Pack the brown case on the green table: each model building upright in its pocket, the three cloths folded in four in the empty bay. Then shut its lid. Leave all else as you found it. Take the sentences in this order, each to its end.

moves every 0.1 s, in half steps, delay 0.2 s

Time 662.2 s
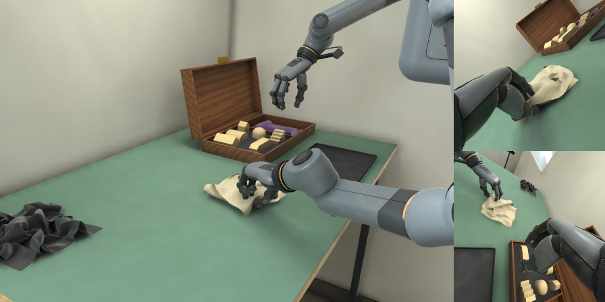C520 R545565533500600500411500454040t517519624i526575625m506575625r487540567e638468528 L517605455476592532556540428018t517472624i525436625m506438625r487460566e575549344

L502496496t500495500i499506500m500506500
L503498495t500495500i499506500m500506500
L503498495t500494500i499506500m500507500
L502496496t500494499i499506499m500506499
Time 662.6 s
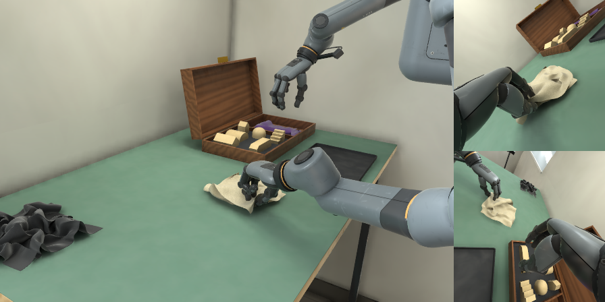C520 R545565533500600500411500454040t517519624i526575625m506575625r487540567e638468528 L517605455476591532556540428006t517466624i524442625m506446625r487460566e575549343

L504496497t500494500i499507499
Lt500493500
Lt500497499i500502499
Lt501485495i499509497m500507496r500500499
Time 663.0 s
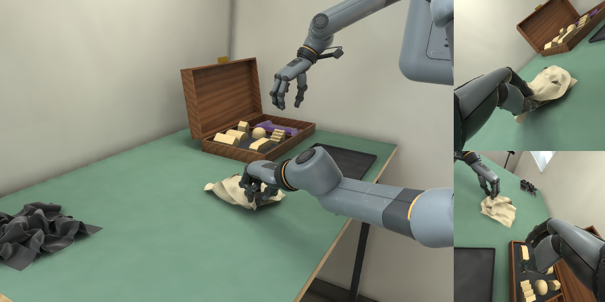C520 R545565533500600500411500454040t517519624i526575625m506575625r487540567e638468528 L518604454476591532556540428000t517462624i524447625m506451626r487460566e576548342

Lt503474489i499515494m500512493r500500497
Lt504467485i498518492m500515491
Lt504468485r500500497
Lr500500497
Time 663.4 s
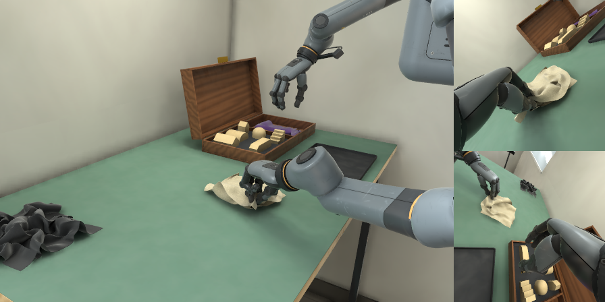C520 R545565533500600500411500454040t517519624i526575625m506575625r487540567e638468528 L518604454476592532556540428000t517461625i524449625m506452625r487460565e576548342

hold
Lr500500497
hold
Lr500499497
L500494500
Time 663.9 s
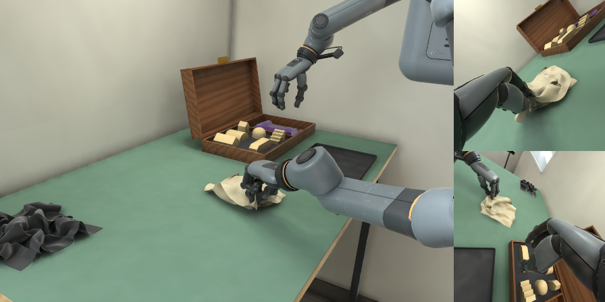C520 R545565533500600500411500454040t517519624i526575625m506575625r487540567e638468528 L518604454476591532556540428000t517460624i524448625m506453625r487460560e576548342

L499490502r500499498
L498484504r500499498
L498482504r500499499
L498480504r500499499
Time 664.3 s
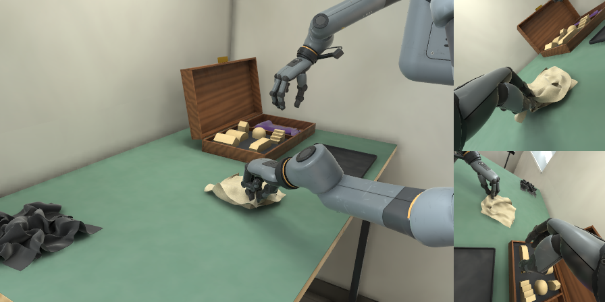C520 R545565533500600500411500454040t517519624i526575625m506575625r487540567e638468528 L518602454476592532556540428000t517460624i524448625m506453625r487458557e575548341

L500480504
L501482503
L499488502
L499492502
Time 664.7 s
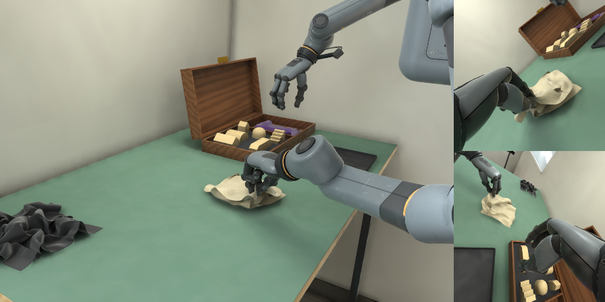C520 R545565533500600500411500454040t517519624i526575625m506575625r487540567e638468528 L518598455476591532556540428000t517460624i524448625m506453625r486457556e573548340

hold
hold
hold
L499498502500502500500
L500498504498504499500
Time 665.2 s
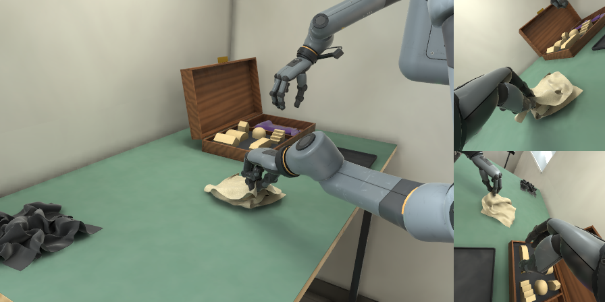C520 R545565533500600500411500454040t517519624i526575625m506575625r487540567e638468528 L518597455476591532556540428000t517460624i524448625m506453625r486457556e572548340

L499496506496506498500
L498494508495508497500
L499492511493510497500
L500492513494510495500
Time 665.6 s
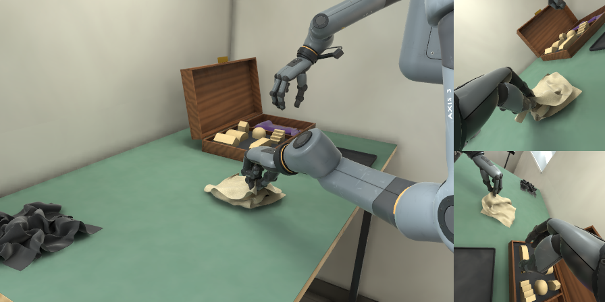C520 R545565533500600500411500454040t517519624i526575625m506575625r487540567e638468528 L517596456477592531554539425000t517460624i524448625m506453625r486457556e569549340

L500490513492512494500
L499488515489514495500
L500488518489516495500
L500488520488516492500
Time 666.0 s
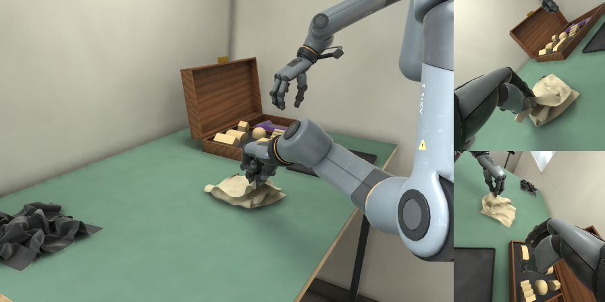C520 R545565533500600500411500454040t517519624i526575625m506575625r487540567e638468528 L518594459483595528549532419000t517460624i524448625m506453625r486457556e558549339

L499488522488518492500e423490519
L501488522488518492500
L499490522487518494500
L501492522486518496500
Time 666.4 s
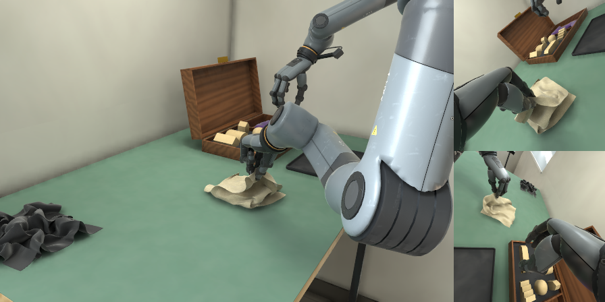C520 R545565533500600500411500454040t517519624i526575625m506575625r487540567e638468528 L517592464491597521539523411000t517460624i524448625m506453625r486457556e543548342

L501492522486518496500
L501494522485518495500
L500496524486518498500
L501496525486518498500
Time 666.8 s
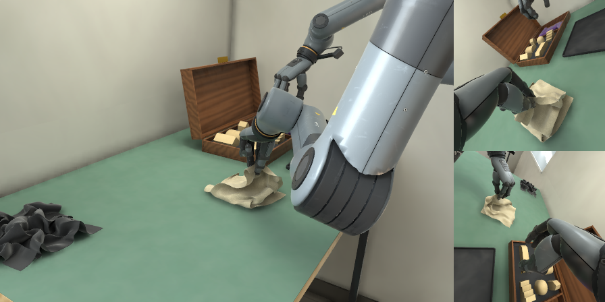C520 R545565533500600500411500454040t517519624i526575625m506575625r487540567e638468528 L518590468496599512528512405000t516459624i524448625m506453625r486457556e531546349

L501494522486518496500
L501494522486518496500
L501498522486518498500
L501500522486518498500
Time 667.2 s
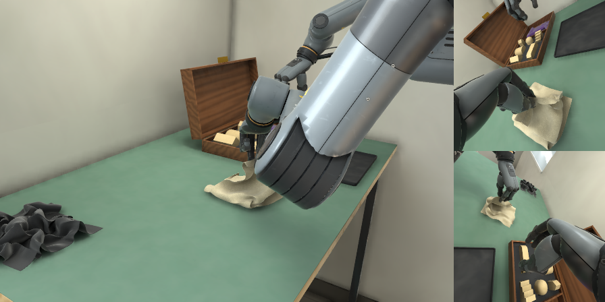C520 R545565533500600500411500454040t517519624i526575625m506575625r487540567e638468528 L518589473500600501515501401000t516459624i524448625m506453625r486457556e521543358

L501504522485516499500
L501506521487516500500
L501506521487518500500
L502506519486518502500
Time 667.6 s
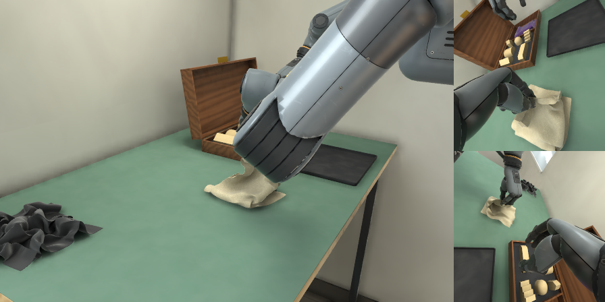C520 R545565533500600500411500454040t517519624i526575625m506575625r487540567e638468528 L518590478500599490502490401000t516459624i524448625m506453625r486457556e515539368

L501508521486516502500
L500508520486516502500
L501506521487518500500
L501506521487518500500
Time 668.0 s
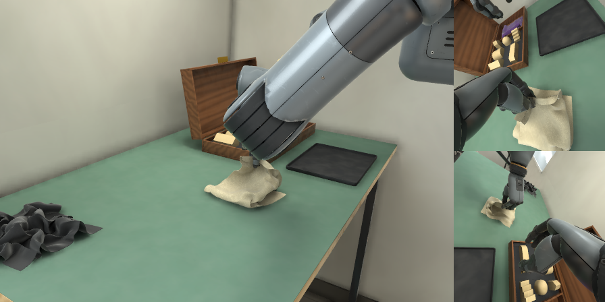C520 R545565533500600500411500454040t517519624i526575625m506575625r487540567e638468528 L518592482497598479490479403000t516459624i524448625m506453625r486457556e511535378

L502508519486518502500
L501510516488518503500
L501512516489518504500
L501514516489518504500
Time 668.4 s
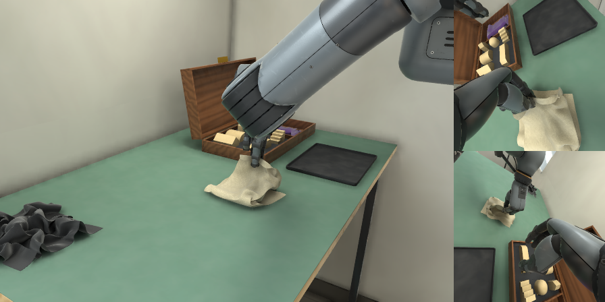C520 R545565533500600500411500454040t517519624i526575625m506575625r487540567e638468528 L518593486492595470477469408000t516459624i524448625m506453625r486457556e511531389

L501516516489518506500
L501514516490518506500
L502514514491518505500
L501512512492516503500
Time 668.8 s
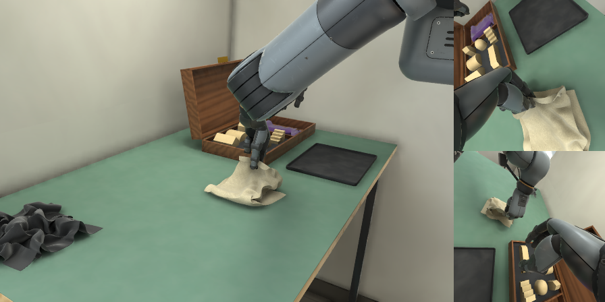C520 R545565533500600500411500454040t517519624i526575625m506575625r487540567e638468528 L518597489485592463466460415000t516459624i524449625m506453625r486457556e512527399

L499510511492514503500
L500510509494512504500
L500506509496510503500
L501506507495508502500
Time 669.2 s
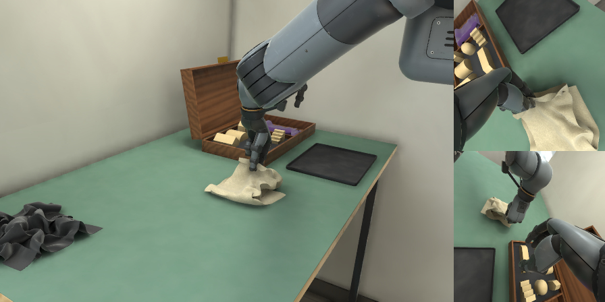C520 R545565533500600500411500454040t517519624i526575625m506575625r487540567e638468528 L518599491478589459458454422000t516459624i524449625m506453625r486457556e516524407

L502504505496506503500e505488518
L501504503497506501500
hold
hold
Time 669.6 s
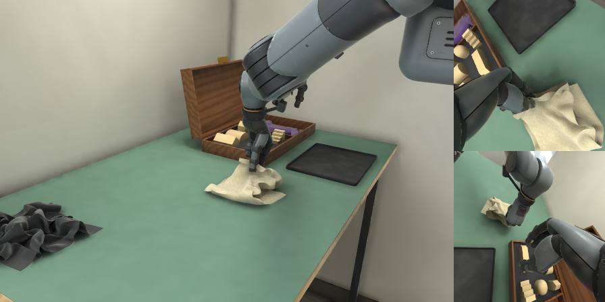C520 R545565533500600500411500454040t517519624i526575625m506575625r487540567e638468528 L518600493474587458454451426000t516459624i524449625m506453625r486457556e518522411

hold
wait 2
Le496494503
L500502500499500502500
L502504501496502503500e499488511
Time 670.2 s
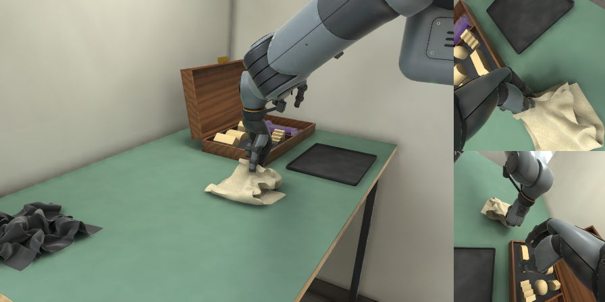C520 R545565533500600500411500454040t517519624i526575625m506575625r487540567e638468528 L518601493474587458453450427000t516459624i524449625m506453625r486457556e519521412

L504504502496502503500e500486513
L502504501496502503500e504486515
L504504500495502502500e508488515
L504506500495502502500e508490515
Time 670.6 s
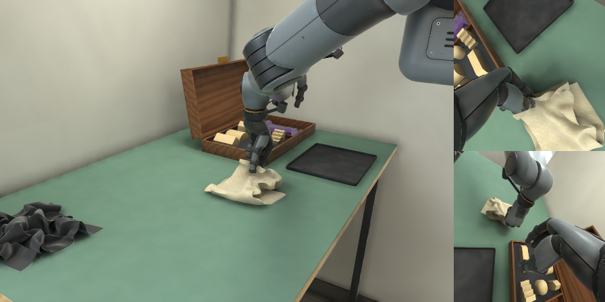C520 R545565533500600500411500454040t517519624i526575625m506575625r487540567e638468528 L518601493472585456454448428000t516459624i524449625m506453625r486457556e518519414

L502506501496502505500e508490515
L502504501496502505500e510490516
L504504500496502503500e511492514
L502504501496502503500e511490514
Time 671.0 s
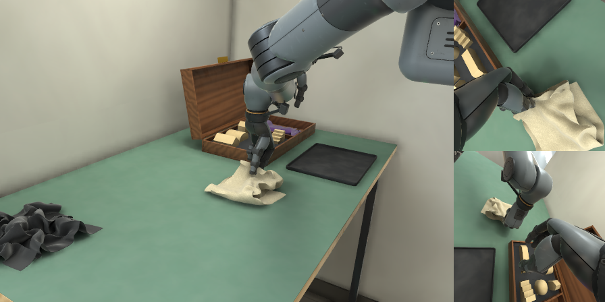C520 R545565533500600500411500454040t517519624i526575625m506575625r487540567e638468528 L519602493469583454454444431000t516459624i524449625m506453625r486457556e520517417

L504504502e509490513
L502502501497500501500e507494508
Le503498504
hold
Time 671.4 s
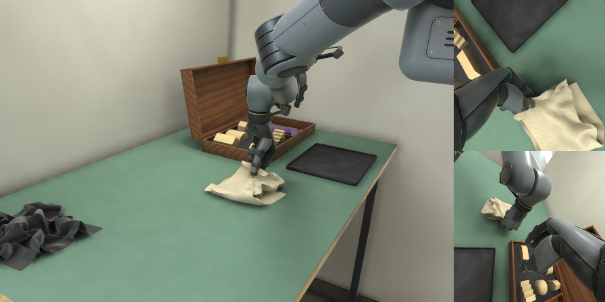C520 R545565533500600500411500454040t517519624i526575625m506575625r487540567e638468528 L519603493468581452454442433000t516459624i524449625m506453625r486457556e523514420

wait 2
Lt504474488i499515494m500511493r500500501
Lt502488495i500504498m500500497r500501504
Lt501505499i501491500m500487500r500503507
Lt501511500i501488500m500485500r500501506
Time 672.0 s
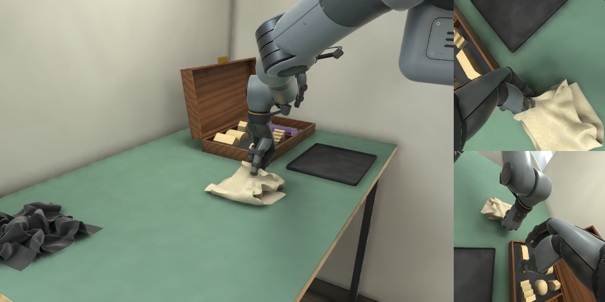C520 R545565533500600500411500454040t517519624i526575625m506575625r487540567e638468528 L519603493467581451454442433000t516459624i524448625m506453625r486457556e523514421

Lt500514501i501486500m500484501r500500506
Li501492499m500491500r500500504
Lt500503500i500498499m500497500
Lm500501500
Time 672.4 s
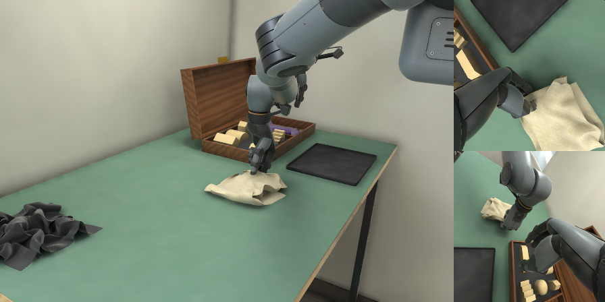C520 R545565533500600500411500454040t517519624i526575625m506575625r487540567e638468528 L519603493467581451454442433013t517467624i525437625m506438624r487459564e523514421

hold
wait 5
L502498501
L505496504
L506490507503500499500e492486503
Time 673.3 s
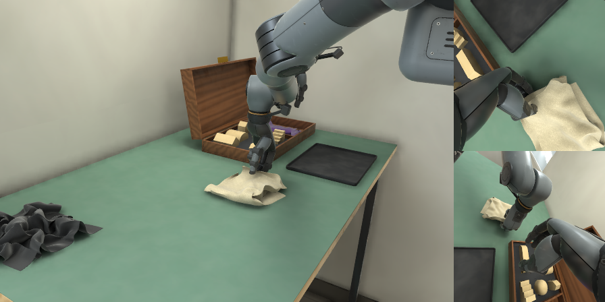C520 R545565533500600500411500454040t517519624i526575625m506575625r487540567e638468528 L519603493467581451454442433019t517471623i525435624m506436624r487460566e523514421

L509486509506500496500e482482500
L507480508506498496500e478484496
L507474508507496494500e475494488
L508470506510494494500e470502479
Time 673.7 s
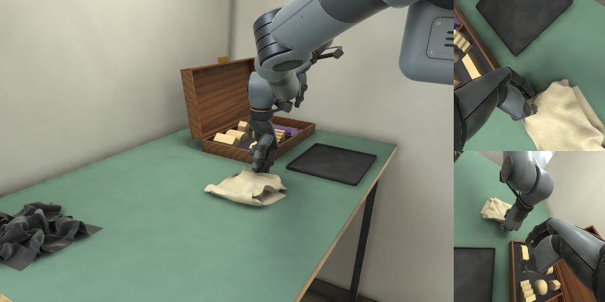C520 R545565533500600500411500454040t517519624i526575625m506575625r487540567e638468528 L521601495469583454453444431018t517471623i525435624m506436624r487460566e521512421

L507470503510492494500e467498476
L504474500510492494500e469498472
L503478495511490494500e466500469
L502482492511488494500e465500466
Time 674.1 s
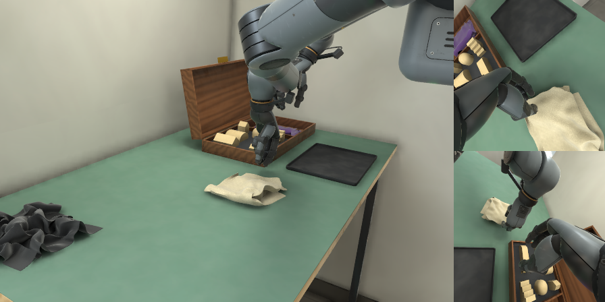C520 R545565533500600500411500454040t517519624i526575625m506575625r487540567e638468528 L523595497474587458455451426018t517471623i525435624m506436624r487460566e515511417

L501482489511488494500
L501482489510488494500
L501482489510488494500
L501484489511488494500
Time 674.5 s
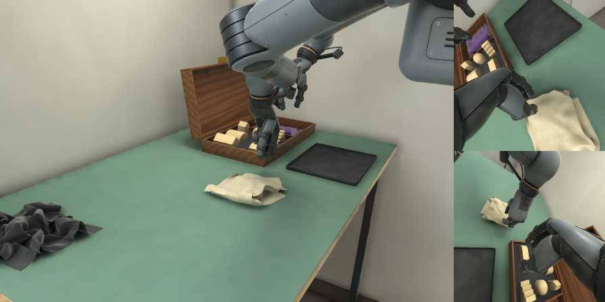C520 R545565533500600500411500454040t517519624i526575625m506575625r487540567e638468528 L523591495481592465459460418018t517471623i525435624m506436624r487460566e508511410

L500482491511486494500
L501482489510486494500
L501484489509488495500
L498484486511488496500
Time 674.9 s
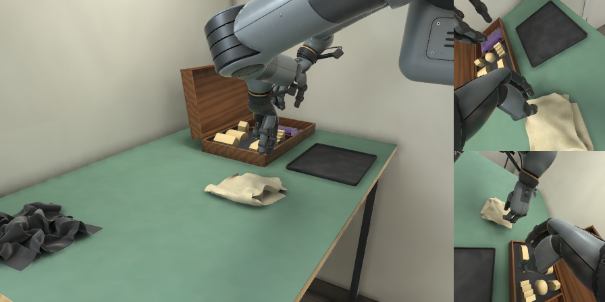C520 R545565533500600500411500454040t517519624i526575625m506575625r487540567e638468528 L524587493489595471466469411018t517471623i525435624m506436624r487460566e502512403

L493486481508486497500
L491486478507486499500
L490488475507484499500
L490490473507484499500
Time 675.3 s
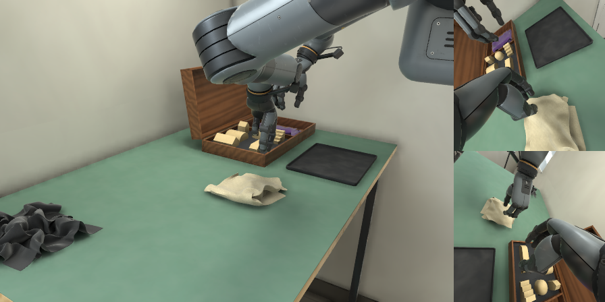C520 R545565533500600500411500454040t517519624i526575625m506575625r487540567e638468528 L523583490494597477475476406018t517471623i525435624m506436624r487460566e499513395

L490490473505484498500
L490488473505484498500
L488488474506484501500
L488488474506484501500
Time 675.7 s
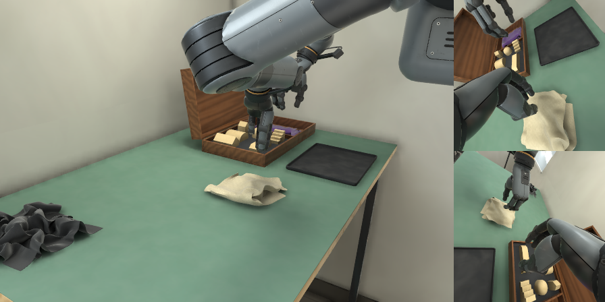C520 R545565533500600500411500454040t517519624i526575625m506575625r487540567e638468528 L521581485497598481486481403018t517471623i525435624m506436624r487460566e496515386

L489490473505484498500
L489490473505484498500
L490490475504486500500e496500465
L491490478504486500500e497500468
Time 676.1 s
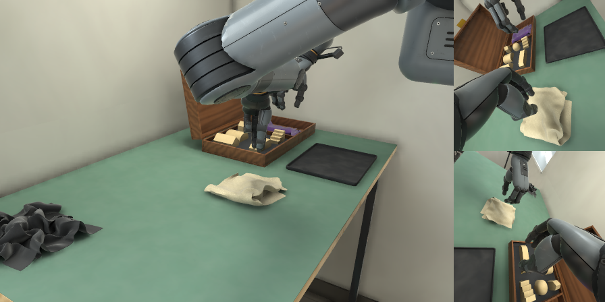C520 R545565533500600500411500454040t517519624i526575625m506575625r487540567e638468528 L519579479500599486498486401018t517471623i525435624m506436624r487460566e495517377

L492492479504488500500e498502471
L493492481504490500500
L493494486504490500500
L494496489503492499500
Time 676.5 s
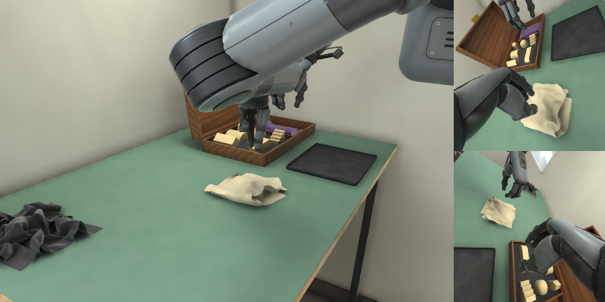C520 R545565533500600500411500454040t517519624i526575625m506575625r487540567e638468528 L517577474501599490508489401018t517471623i525435624m506436624r487460566e494517369

L498498490
L498498495500498500500
hold
hold
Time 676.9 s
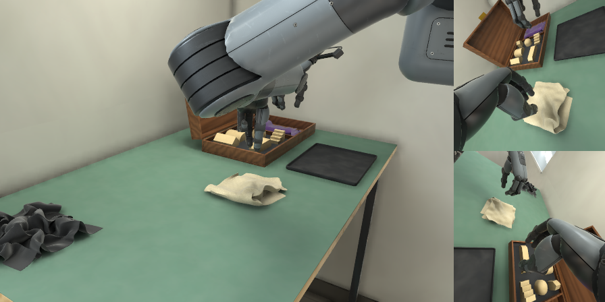C520 R545565533500600500411500454040t517519624i526575625m506575625r487540567e638468528 L516576472502600491512491401018t517471623i525435624m506436624r487460566e495518365

hold
R497500492500498500500 L494498493500496500500t500506500i501494500m500494500
R492502483500496500500 L485494484502494501500t500512500i501489500m500488500
R486504473501496498500 L478492476502492501500t500517500i501484500m500483500
R483506466501494498500 L472490469500490500500t500516500i501485500m500484500
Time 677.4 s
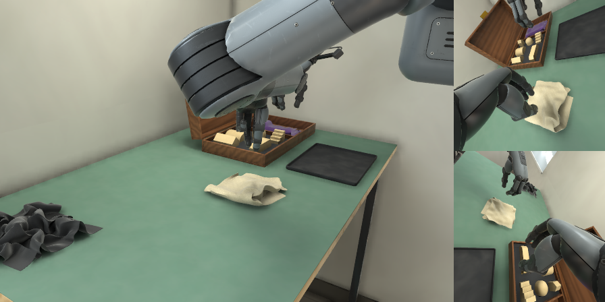C520 R545565532500600500412500453040t517519624i526575625m506575625r487540567e638468528 L515575471502600491515491402024t517473624i525432624m506433624r487460566e495518364

R479506455500492500500 L464488463500488500500m500490500
R476508449500490500500 L457484455500484500500
R474510443501488498500 L452482451502482501500
R471512440502488496500 L450482448502482501500
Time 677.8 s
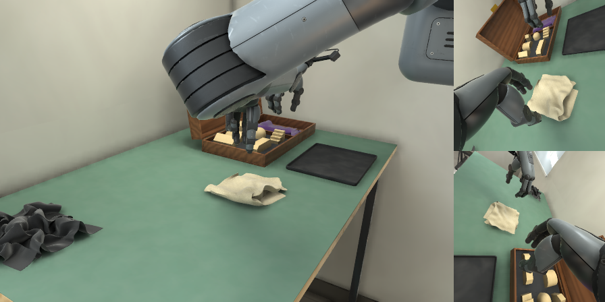C520 R541567524501600500414501449040t517519624i526575625m506575625r487540567e635470529 L508573464502600493523492403058t517490624i527416624m506416624r487460566e494516357

R471516440502488496500 L448482447500482500500e501470445
R470516442503486499500 L448482447500480500500e502466448
R468516441503486499500 L449482449500480500500e506470450
R468518441501486498500 L449482449502480501500e508468451
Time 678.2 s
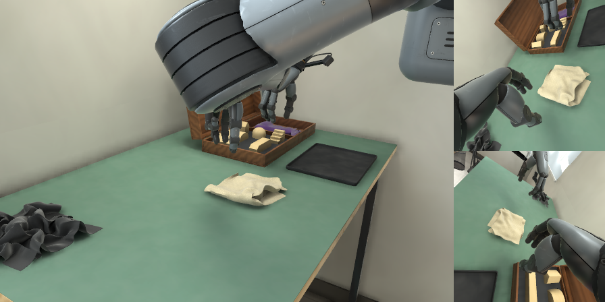C520 R535570511503600502420503441040t517519624i526575625m506575625r487540567e630475531 L497569452503600494536493407060t517491624i527415624m506415624r487460566e495511344

R470518442502486496500 L450484448502482501500
R470518442504486497500e452524504 L448484447500482500500
R468518441503486499500 L443486453500478500500
R468518441503486499500 L438490458501476503500
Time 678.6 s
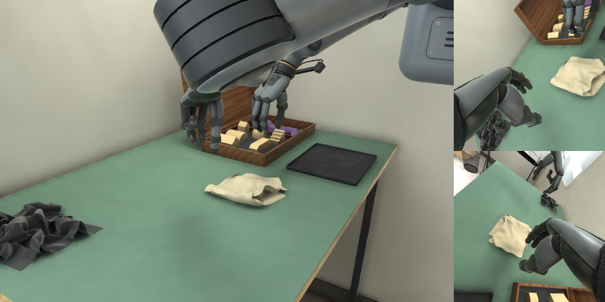C520 R528573498505600504426506432040t517519624i526575625m506575625r487540567e621481533 L486565441503600496550495413060t517491624i527415624m506415624r487460566e496504333

R470518442504486497500 L435492460501476503500
R467516443504486497500 L434494462501476503500
R469518443501486498500 L435496465502476501500
R469520443501488498500 L433494464502474501500
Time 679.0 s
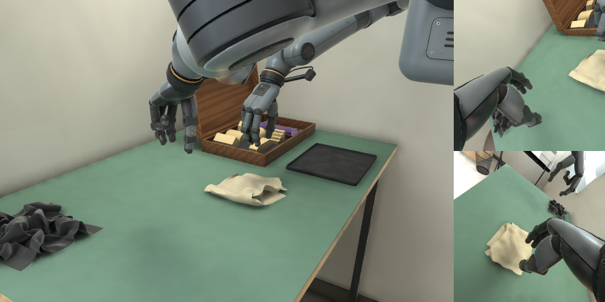C520 R521577485506600507434509425040t517519624i526575625m506575625r487540567e609488533 L472562432503600497564496423060t517491624i527415624m506415624r487460566e499498326

R470526446503488499500 L433494464501474503500
R471532449503488499500 L433496464501476503500
R475536455502488501500 L437496466501476503500
R477536460500490500500e457524480 L442496468499478502500e499488497
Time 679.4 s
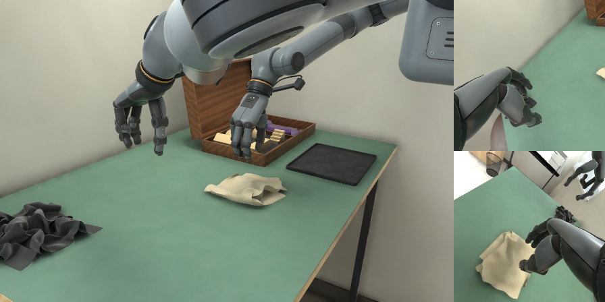C520 R515582473507599509442511419040t517519624i526575625m506575625r487540567e598495530 L457561424502600499578498437060t517491624i527415624m506415624r487460566e500496323

R482532467500492500500 L451494473499482502500
R484526473502494501500 L459494479501484503500
R489520481502496501500 L472498485501488503500
R493514486500496500500 L479498488500492500500
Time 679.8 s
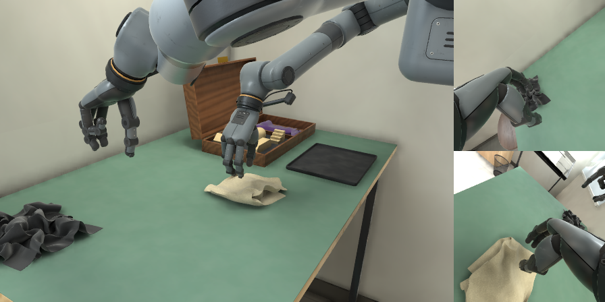C520 R510590465507599510448512415040t517519624i526575625m506575625r487540567e588501525 L445560417501600500586499450060t517491624i527415624m506415624r487460566e500493322

R497506492 L490498493500496500500
R499502497
hold
hold
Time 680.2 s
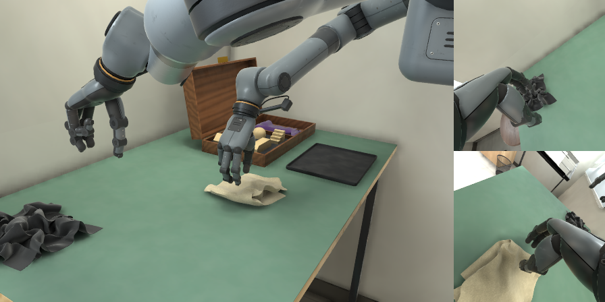C520 R509592462506599510450512414040t517519624i526575625m506575625r487540567e585503523 L441560415501600500589499454060t517491624i527415624m506415624r487460566e500493322

R500506500t500498500i500501500m500502500 L500500500
R499512497
R497520496
R495524496i500501500
R497526496
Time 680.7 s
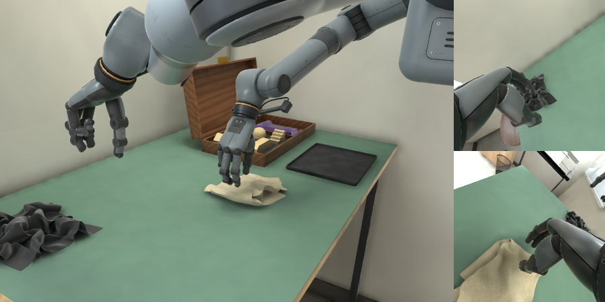C520 R508594462506599510450512414042t516518624i526576625m506576625r487540567e584504522 L441560415501600500589500454060t517491624i527415624m506415624r487460566e500493322

R499526497
R500526500
R500526500
R500522500
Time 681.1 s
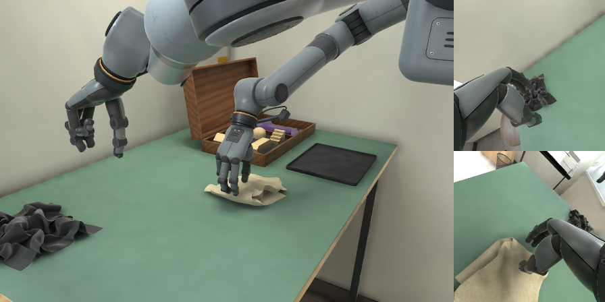C520 R508599461506599510450512414043t516517624i526577625m506577625r487540567e583508520 L441560415501600500589500454060t517491624i527415624m506415624r487460566e500493322

R500514500
R500508500
R500502500
hold
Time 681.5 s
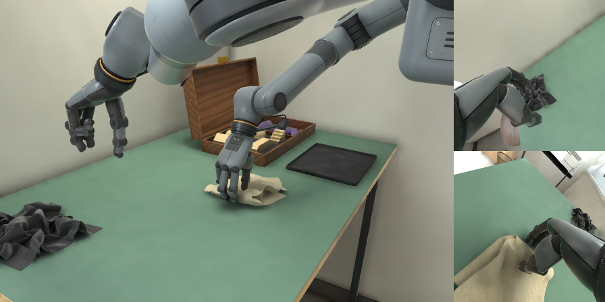C520 R508604461506599510450512414043t516517624i526577625m506577625r487540567e583510519 L441560415501600500589500454060t517491624i527415624m506415624r487460566e500493322

hold
R500500500
R500502500
hold
R500504500
hold
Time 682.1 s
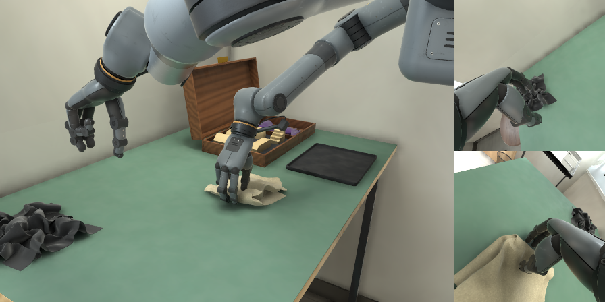C520 R508604461506599510450512414043t516517624i526577625m506577625r487540567e583510518 L441560415501600500589500454060t517491624i527415624m506415624r487460566e500493322

R502504501
hold
R500504500
R500504500
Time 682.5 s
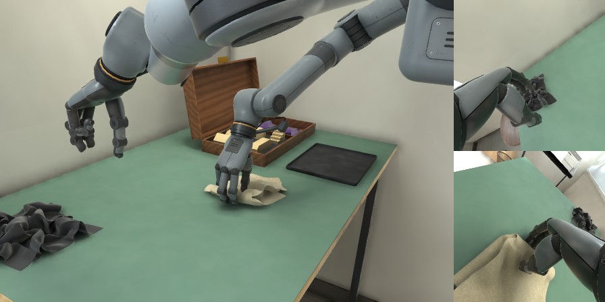C520 R508605461506599510450512414043t516517624i526577625m506577625r487540567e582511518 L441560415501600500589500454060t517491624i527415624m506415624r487460566e500493322

hold
R502504501
Rm500501500
hold
Rm500501500
Ri500501500m500501500
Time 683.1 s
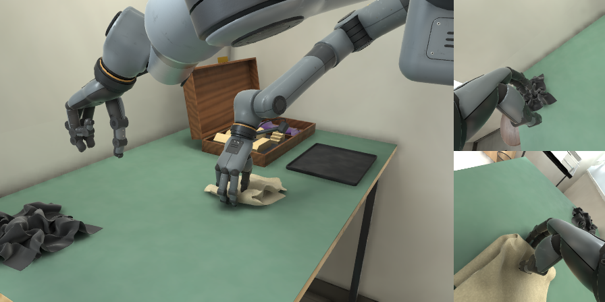C520 R507606461506599510450511414043t516517624i526576625m506577625r487540567e582511518 L442560415501600500589500454060t517491624i527415624m506415624r487460566e500493322

Rm500501499
hold
Rt500506500i500495500m500495500
R503504504m500496501
Rt500506500m500496501
R503502504t500505500i499494500m500495500
Rt500505500m500494500
Rt500505500i499494500m500494500
